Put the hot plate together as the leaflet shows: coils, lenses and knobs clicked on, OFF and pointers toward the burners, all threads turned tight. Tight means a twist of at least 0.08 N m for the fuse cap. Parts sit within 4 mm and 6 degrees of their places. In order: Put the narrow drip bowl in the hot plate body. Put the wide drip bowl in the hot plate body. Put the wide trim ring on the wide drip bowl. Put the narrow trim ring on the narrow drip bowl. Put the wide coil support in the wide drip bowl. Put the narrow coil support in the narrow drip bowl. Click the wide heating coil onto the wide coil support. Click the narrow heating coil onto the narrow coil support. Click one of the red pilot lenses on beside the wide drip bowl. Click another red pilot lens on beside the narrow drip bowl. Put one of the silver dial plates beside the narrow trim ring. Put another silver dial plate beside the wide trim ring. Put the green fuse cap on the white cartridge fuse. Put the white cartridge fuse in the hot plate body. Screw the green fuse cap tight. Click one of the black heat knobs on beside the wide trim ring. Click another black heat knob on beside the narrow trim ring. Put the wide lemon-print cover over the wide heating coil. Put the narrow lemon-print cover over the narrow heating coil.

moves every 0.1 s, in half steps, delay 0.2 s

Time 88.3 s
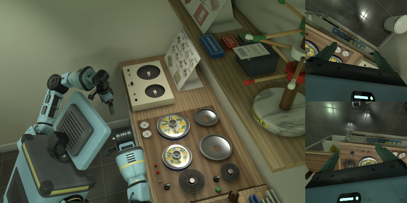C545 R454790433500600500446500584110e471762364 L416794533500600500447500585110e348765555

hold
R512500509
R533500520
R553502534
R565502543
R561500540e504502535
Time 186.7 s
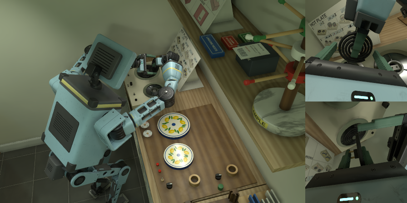C545 R485812649449568553414465462033e501789546 L484808646585542532501559419110e374793670

L494496501505506485500
L486494499503510482500
L483492499503512482500
L485492498502512485500
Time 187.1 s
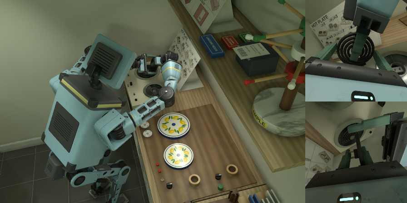C545 R483811649448567553415462464033e500789546 L484808647589535531504560420110e370797671

L487492498502510487500
hold
L497496502501502497500
hold
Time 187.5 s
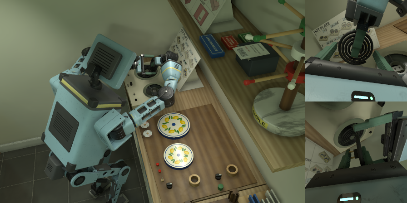C545 R483811649448567553415462465033e500789546 L481807646594525524504560420110e365801673

hold
L497498502500500500460
L497498502500500500460
L498496504500498500460
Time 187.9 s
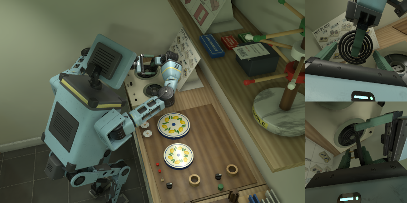C545 R483811649448567553415462464033e500788546 L481807646594525523503561421110e365801673

L499496503500498500490
L499496503500498500490
L498496504500500500490
hold
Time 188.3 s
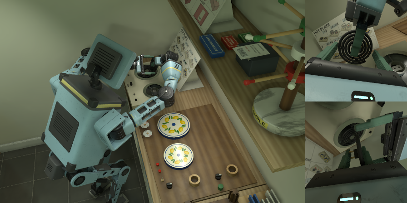C545 R483811649448567553415462464033e500789546 L481807646594525523503561420106e365801673

hold
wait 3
R502502499499500498519
hold
hold
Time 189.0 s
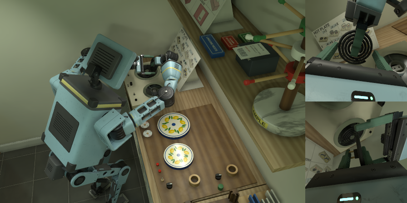C545 R483811649448567553415462465033e500788546 L481807646594525523503560420106e365801673

R499502498502498499500
hold
R500500500
hold
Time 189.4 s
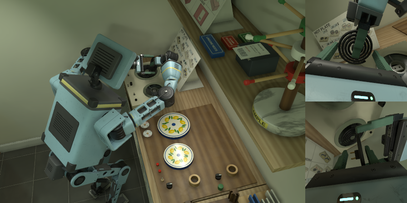C545 R483811649448567553415462464052e501789545 L481807646594525523503561420106e364801673

hold
hold
R512484488
R525468476
R532458467
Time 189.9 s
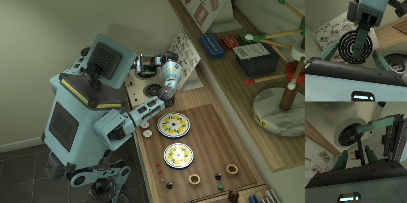C545 R483811649448567553415462464052e501788545 L481807646594525523503561420106e364801673

R533460466
R533460469
R534460468497500499500 L500500500499500503500
R538474461489500490500 L498504504494500513500e503474498
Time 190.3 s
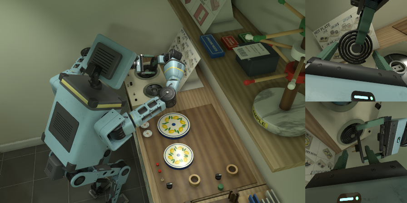C545 R490802642448567553415463464052e503784540 L481807646594525523503561420106e364801673

R544488453482500481500 L493508504489500528500
R551500444471500471500 L490508506482500541500
R558506437464500463500 L484510505480500552500
R565508433459500459500 L481512504476500558500
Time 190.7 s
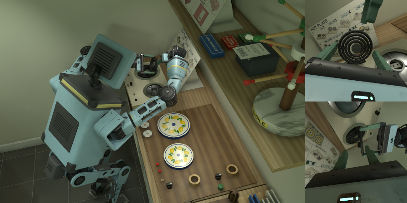C545 R499798633455577546411467468052e502777537 L480808647589539521495556417106e365793673

R568508431459500459500 L479512503475500559500
R567506432460500461500 L478510502475500559500e542456477
R560504436461500462500 L476508503475500559500e547462474
R548500451470500469500 L478506502474500558500
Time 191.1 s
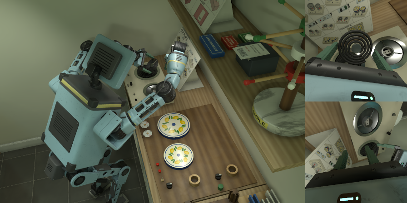C545 R513799618480596521404486475052e499769538 L476811649565576511476534409106e372782669

R533500466481500479500 L478506502476500554500
R518502483489500490500 L483504499482500541500
L488500500490500527500
L494500501497500514500
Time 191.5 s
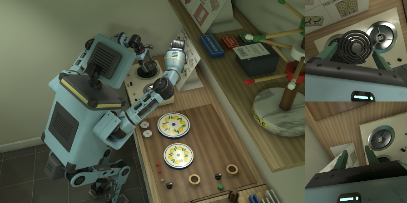C545 R522799608499600502403500476052e497766539 L471812649529596496468505406106e384778663

hold
L500500500
hold
hold
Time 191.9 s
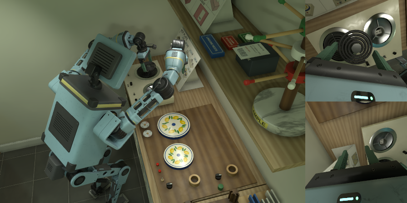C545 R522799608500600501403500476052e497766539 L470812649520598493467500405106e386777661

L503504489499486498500
L506510478499472498500
L510516466500460500500
L514520457498450501500
L515522451500444500500
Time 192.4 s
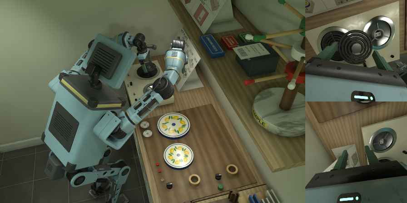C545 R522799608500600501403500476052e497766539 L471814646521598496481500402106e386777661

L514524452500444500500
L514524452500444500500
L513522451499442498500
L513522451500442500500e529486471
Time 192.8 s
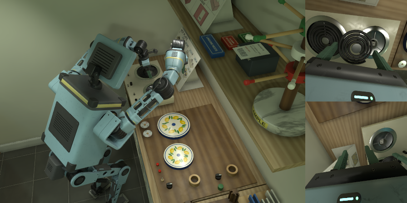C545 R522799608500600501403500476052e497766539 L474819636521598504521499402106e392776657

L511522452500442500500e535484465
L511522452500442500500
L510522454499442498500
L508522463499450498500
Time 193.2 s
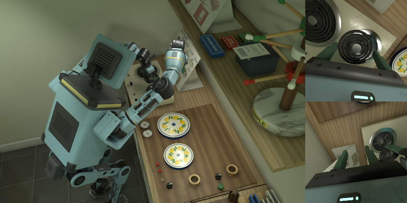C545 R522799608500600501403500476052e497766539 L477824626518598513560499420106e399773650

L507522473500460500500
L505530481500478500500
L502538487
L500526496
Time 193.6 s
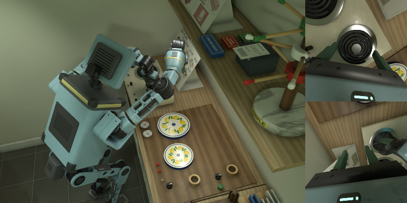C545 R522799608500600501403500476052e497766539 L479829618513598518583499445106e405774645

L501508497500500500500
R499500498
hold
hold
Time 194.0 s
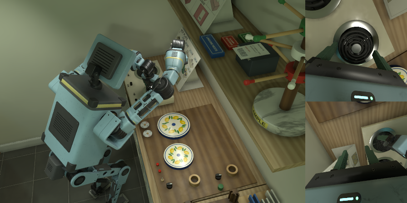C545 R522799608500600501403500476052e497766539 L479834617513598518584499445106e405776645

hold
hold
Re497508507 L501506502e501512502
L504512502
L504508502499500503500
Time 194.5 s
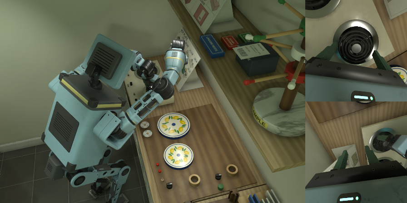C545 R522799608500600501403500476052e497766539 L479834617513598518584499445106e405776645

L503498501
hold
hold
hold
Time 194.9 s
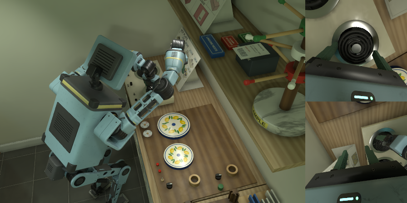C545 R522799608500600501403500476052e496767539 L479835617512598517584500445106e406778644

L500504500500502500500
L499506498
L499508498
L500508500
L500506500
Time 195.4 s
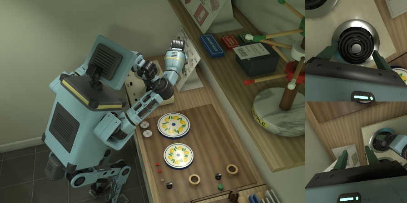C545 R522799608500600501403500476052e496767539 L479836617512598517583500445106e406778645

hold
hold
L500506500
L500512500
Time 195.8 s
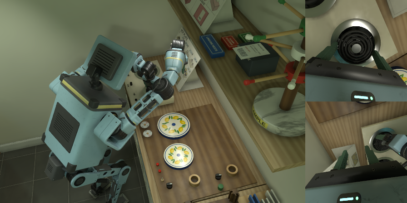C545 R522799608500600501403500476052e496767539 L479837617512598517583500445106e406779645

L500520500
L497524499
L497532499
L495544499
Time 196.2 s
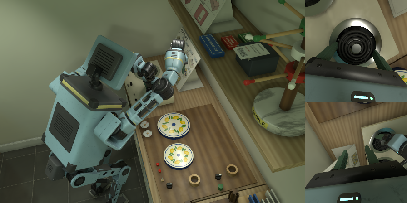C545 R522799608500600501403500476052e496767539 L479839617513598517583498445106e406780645

L495546499
hold
hold
hold
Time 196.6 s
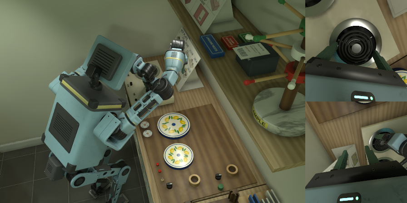C545 R521799608500600501403500476052e497767539 L479840617514597520583500444106e406780645

L497526499
L500510500
L500502500
L500496500
hold
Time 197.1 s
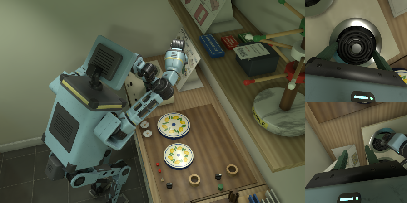C545 R522799608500600501403500476052e497767539 L479839617512598518583500445106e406780645

hold
hold
L500492500
L500488500
L500496500
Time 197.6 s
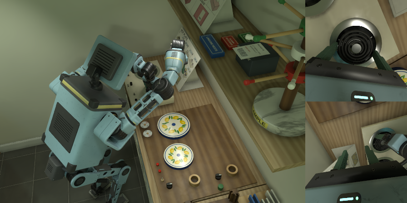C545 R522799608500600501403500476052e496767539 L479839617512598517583500445106e406780645

L500508500
L500510500
hold
hold
